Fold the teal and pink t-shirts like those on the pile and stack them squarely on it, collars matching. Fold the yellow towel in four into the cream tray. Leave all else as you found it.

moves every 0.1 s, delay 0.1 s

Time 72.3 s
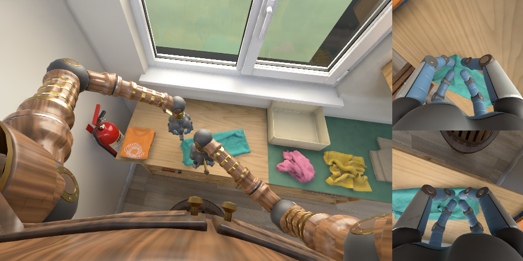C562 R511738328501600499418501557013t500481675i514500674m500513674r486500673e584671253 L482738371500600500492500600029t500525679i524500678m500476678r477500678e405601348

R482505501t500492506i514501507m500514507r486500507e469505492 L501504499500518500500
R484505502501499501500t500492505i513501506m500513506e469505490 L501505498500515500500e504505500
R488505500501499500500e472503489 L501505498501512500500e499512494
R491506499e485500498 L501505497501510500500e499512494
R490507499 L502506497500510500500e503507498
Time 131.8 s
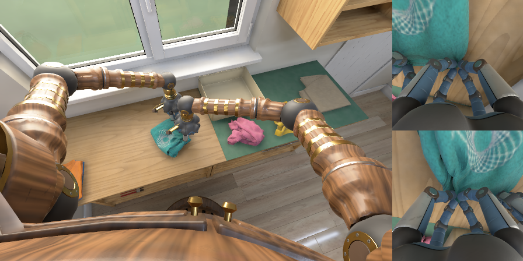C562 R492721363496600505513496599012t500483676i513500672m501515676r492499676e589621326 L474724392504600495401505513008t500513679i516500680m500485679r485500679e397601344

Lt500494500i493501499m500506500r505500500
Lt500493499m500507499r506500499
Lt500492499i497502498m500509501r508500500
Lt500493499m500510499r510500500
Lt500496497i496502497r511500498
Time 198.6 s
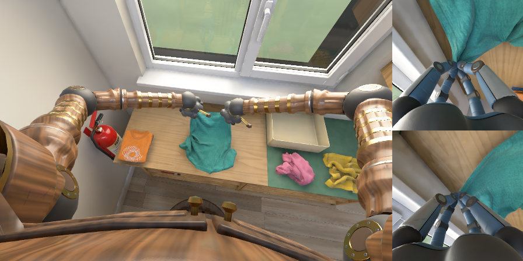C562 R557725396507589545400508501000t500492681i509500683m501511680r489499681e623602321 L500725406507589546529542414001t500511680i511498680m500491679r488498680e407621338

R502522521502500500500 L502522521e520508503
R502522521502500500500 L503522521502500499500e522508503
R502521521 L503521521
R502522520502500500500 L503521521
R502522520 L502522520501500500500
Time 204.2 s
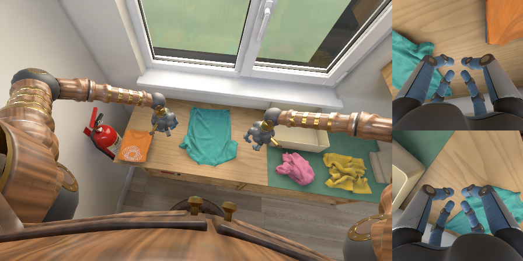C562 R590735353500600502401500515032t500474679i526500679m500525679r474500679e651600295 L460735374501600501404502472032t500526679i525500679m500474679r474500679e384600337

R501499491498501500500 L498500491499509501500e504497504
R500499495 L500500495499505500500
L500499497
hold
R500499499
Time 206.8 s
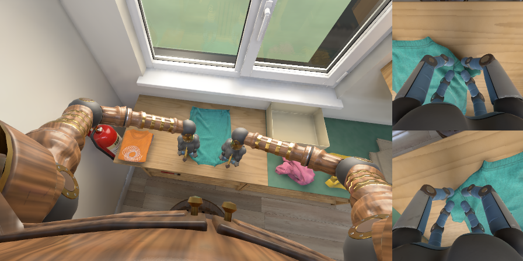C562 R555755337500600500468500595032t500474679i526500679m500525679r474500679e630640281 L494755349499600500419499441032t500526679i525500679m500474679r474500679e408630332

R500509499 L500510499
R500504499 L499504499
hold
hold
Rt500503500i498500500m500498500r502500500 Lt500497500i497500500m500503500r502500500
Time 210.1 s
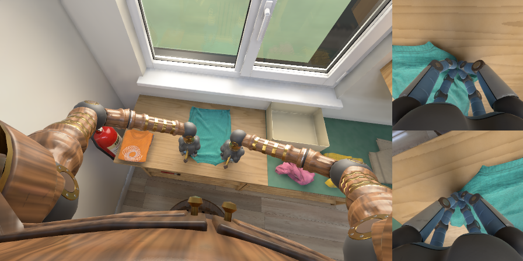C562 R554758338499600500468500595000t500493682i510502681m500510679r490501679e629641282 L495758349499600500419500441005t500512680i514499680m501488680r487501679e409631333

hold
L501502500
hold
hold
hold
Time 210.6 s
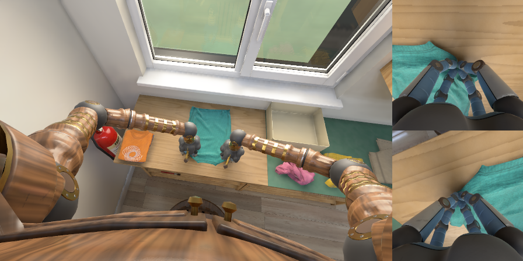C562 R554758339499600500468500595000t500493682i510502681m500510679r490501679e629641282 L495758350499600500419500441005t500512680i514499680m501488680r487501679e410631333

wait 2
R501497499 L497497498
R501490497 L495490497500502500500
R501481494 L492482495500504500500m499538470
R501475491e512489501 L490475493500504500500m498537471
R501473489 L490473491499504500500
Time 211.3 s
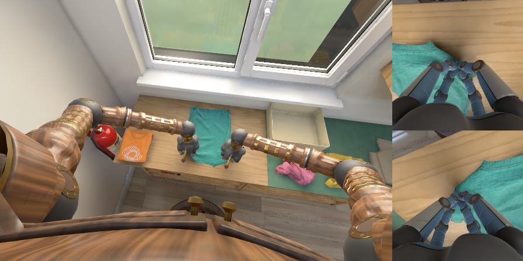C562 R554752337499600500468500595000t500494682i510502681m500510679r490501679e631640280 L492753347499600501417500444003t500512679i511496679m502489679r487501679e406628332

R501473489 L492473491499505500500e487481507
R501473490 L493473491500505500500e489481508
R502474490t500509492i483498490m500486493r513499493 L493474490500506500500e489482507
R501474489 L494474488499507500500e490483506
R501475489t500511491i482499488m500485491r515500491 L494475488499506500500e492483506
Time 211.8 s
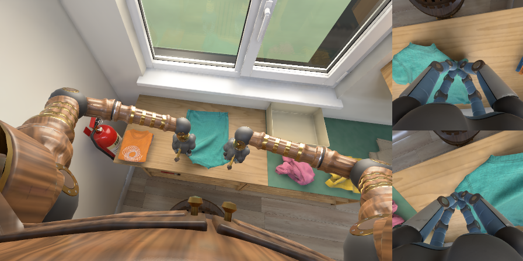C562 R555737331499600500468499595000t500492682i511501682m500510680r489500680e639634279 L488738343500600501412500453004t500512679i511497679m501489679r486500679e397618336

R500480490t500514491i479500487m500483489r517501489 L495480490500505501500
R500487492i480500487 L497487493500504501500
R501494496t500509495i488499493m500491495r509502495 L499493496
R500498499t500505496i492499495m501496497r505502497
Ri492499495r504502497
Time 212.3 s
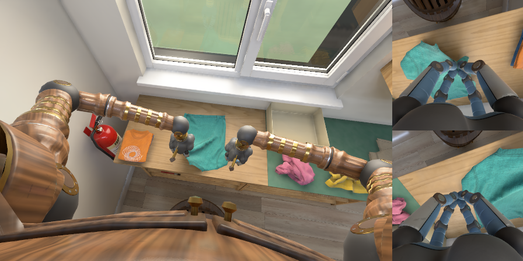C562 R556729328500600500468500595000t500490681i511500681m500509679r489499679e643630277 L487730339499600500409500459004t500512679i511497679m501489679r486500679e394612338

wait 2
Rr505502498
Ri492499496
R499500499r505503498
Ri492500496
Rt500505497m500495498
hold
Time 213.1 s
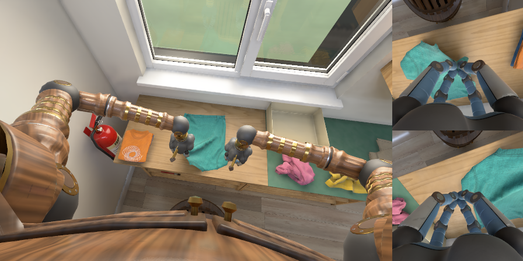C562 R556730328500600500468500595001t500490680i512500681m500511679r488500679e642631278 L487730339499600500409499459004t500512679i511497679m501489679r486500679e394612338

Ri493500496m501495497
Rt500500499i500500499m501500499r498502500
Rt500472508i534500509m501526507r469502509
Rt500443510i580500507m501560510r410502505
Rt500418501i608500488m500586501r389500488
Rt500432492i597500469m500566495r408499472
Rt500462491r446499470
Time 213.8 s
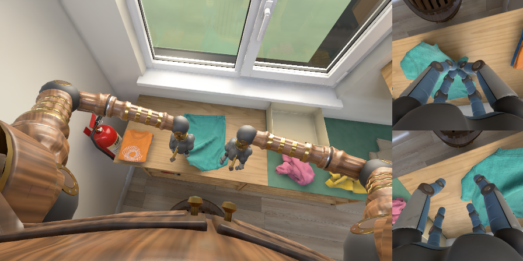C562 R556730328500600500468500595144t500417688i603500684m501581688r390502682e642631278 L487730339499600500409499459004t500512679i511497679m501489679r486500679e394612338

Rt500482494i524500483m500521493r478499483
Ri510500491
Rm500507497r494499495
Rt500504500m499500499
R499500498t500513500m499493500
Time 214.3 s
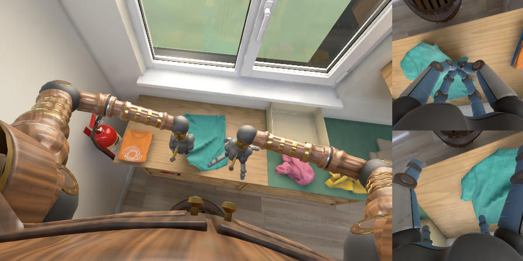C562 R556730328500600500468500595195t500389679i645500658m501610679r356501659e642631278 L487730339499600500409499459004t500512679i511497679m501489679r486500679e394612338

R498501498t500513500m500488500r501499501
R497501498t500509499m500489499
R496501499t500506499m500490499
R496502499t500505500m500489500
R495502498t500505500m500488500
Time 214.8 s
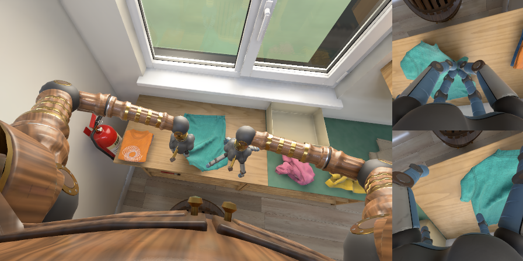C562 R554730328500600500468500595170t500405679i646500657m500595679r354500658e642631278 L487730339499600500409499459004t500512679i511497679m501489679r486500679e394612338

R495502497500499500500t500506500m500488500
R495502498t500507500m500488500
R495502498t500508500m500488500
R495503498t500508500m500488500
R495503498t500508500m500488500
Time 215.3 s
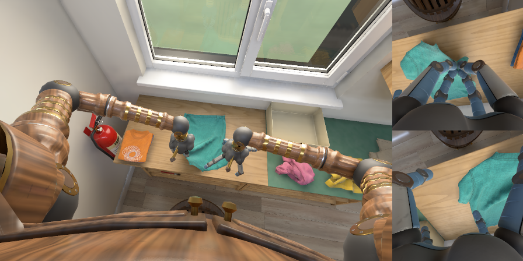C562 R552732327500600500467500594141t500415679i646500657m500576679r354500658e640633279 L487730339499600500409499459004t500512679i511497679m501489679r486500679e394612338

R496502498t500508500m500488500
R496502498t500508500m500488500
R496503498t500508500m500488500
R495503498500499500500t500510500m500488500
R495502498t500512500m500488500
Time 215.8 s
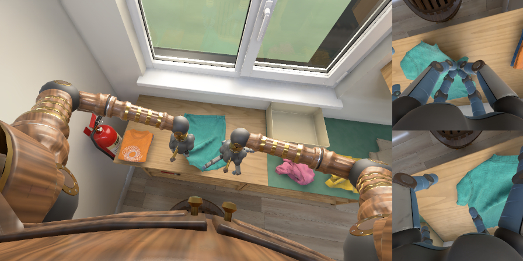C562 R549734327500600500467500594107t500430679i646500657m500556679r354500658e637635279 L487730339499600500409499459004t500512679i511497679m501489679r486500679e394612338

R495502498t500512500m500488500
R496503498t500512500m500488500
R496503498t500512500m500488500
R496503499t500513500m500488500
R496503499t500513500m500487500
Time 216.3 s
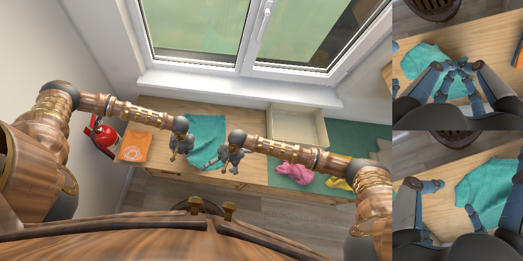C562 R547736326500600500466500594069t500450679i646500657m500538679r354500658e635636280 L487730339499600500409499459004t500512679i511497679m501489679r486500679e394612338

R496503499t500513500m500489500
R496502498t500513500m500494500
R496502498500499500500t500513500m500496500
R496503498t500502499i500500501m500495498
R496503498t500508496i496500504m500485493r503500503
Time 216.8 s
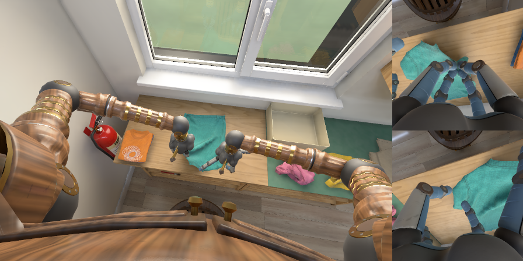C562 R545737326500600500465500594035t500471679i646500657m500526679r354500658e634638281 L487730339499600500409499459004t500512679i511497679m501489679r486500679e394612338

R496503498t500505500i500500501m500500499r500501500
R496503499t500507498i498500502m500493497r501500501
R496503499t500512494i496500503m500485491r504500503
R497503499t500498501i501500499m500505502r499500499
R497503499t500495504i504500496m500511506r497500497
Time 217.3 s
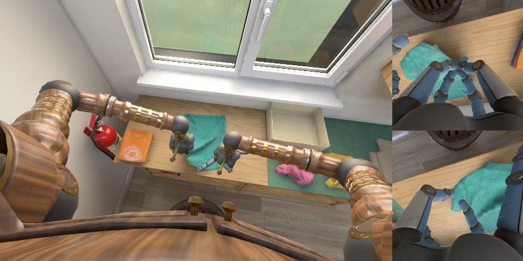C562 R543739326500600499465500594014t500480675i642500661m500513673r357500660e632639281 L487730339499600500409499459004t500512679i511497679m501489679r486500679e394612338

R497503498i505500496
R497503498501499500500i505500496
R496504499
R496504499i502500498m500501500
R497503498
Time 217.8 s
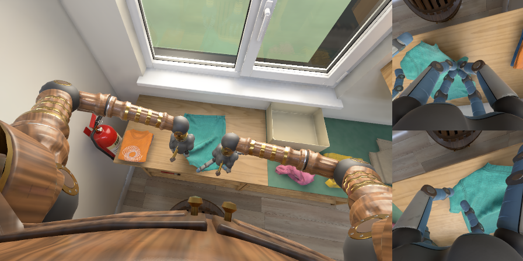C562 R541741326500600500465500593030t500475679i645500659m500524679r354500657e630640281 L487730339499600500409499459004t500512679i511497679m501489679r486500679e394612338

R497503498
R496504499
R496504499
R497503499
R497503499
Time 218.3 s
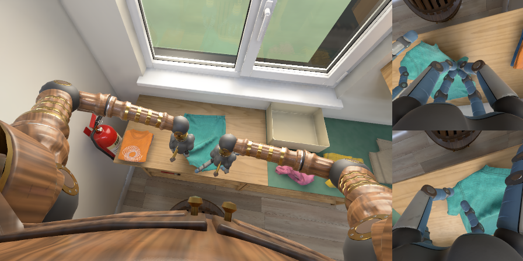C562 R539744325500600500464500593030t500475679i644500660m500524679r354500657e628642282 L487730339499600500409499459004t500512679i511497679m501489679r486500679e394612338

R497504499
R496504499
R496504499
R497504499
R497504499
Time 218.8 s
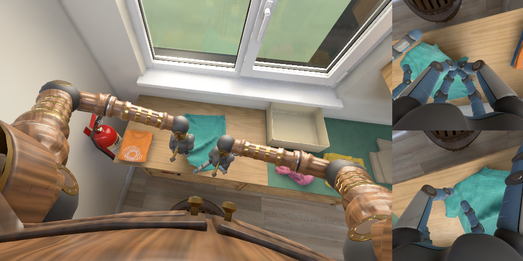C562 R537747325500600500465500593030t500475679i644500660m500524679r354500657e626643282 L487730339499600500409499459004t500512679i511497679m501489679r486500679e394612338

R497504499
R498504499
R498504499
R498504498
R498504499
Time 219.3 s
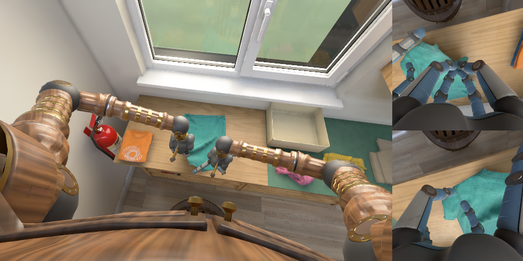C562 R535749325500600500464500593030t500475679i644500660m500524679r354500657e624644282 L487730339499600500409499459004t500512679i511497679m501489679r486500679e394612338

R498504499
R499504499
R500505498
R500505498
R500504499
